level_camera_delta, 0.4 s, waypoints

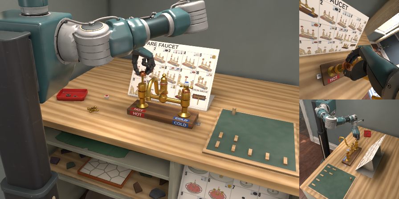R -22 450 1174, 1 100 0, 92 -1 38, 27, tips 15 25 124, 24 67 125, 6 67 125, -10 43 56, -22 42 51. Base. Camera 1512, 1 45 89, 100 -2 0

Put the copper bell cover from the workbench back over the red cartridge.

R499504500500500500486t500509498i499497500m500495499r500500500l500500500 B500500500
